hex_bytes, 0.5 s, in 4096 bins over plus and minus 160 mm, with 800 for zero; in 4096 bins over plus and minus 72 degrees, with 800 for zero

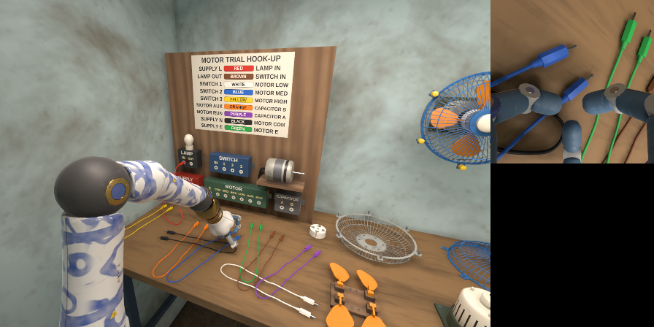R -34 520 672, 38 83 41, 92 -28 -27, 22, tips 0 -19 133, 17 9 133, -16 9 133. Base. Camera 547, 1 33 94, 100 -2 0

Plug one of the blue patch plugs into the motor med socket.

7D97D791A7FA7FA817D8F800800800800800800800800800800800800
